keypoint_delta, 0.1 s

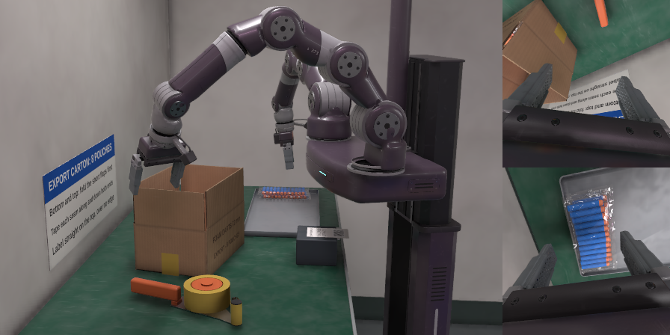R 143 526 2290, 14 99 0, -7 1 -100, 94. L -221 374 1408, -24 91 34, -82 1 -58, 94. Base. Camera 658, 0 23 97, 100 0 0

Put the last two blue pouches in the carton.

R500543496480502499479501499 L500500500 B500500500
